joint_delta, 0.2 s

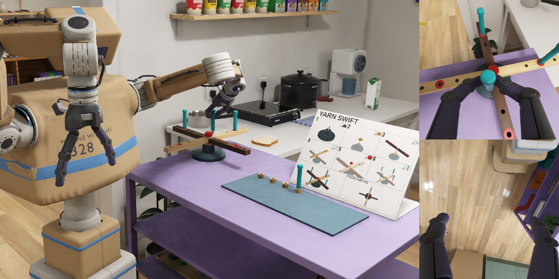R joints 158 21 -137 90 -81 59 48, 373 -288 326, 0 0 -100, 0 100 0, 126, tips 0 -74 146, 0 74 147. L joints 115 9 93 110 29 36 13, 75 666 199, -62 31 -72, 42 91 3, 9, tips 0 12 145, 0 -13 146. Torso joints 433. Base. Camera 1128 -962 705, -52 80 -30, 83 55 1

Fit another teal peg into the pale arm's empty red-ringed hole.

L510503494534499538546491t500477488i500534479 B500500500
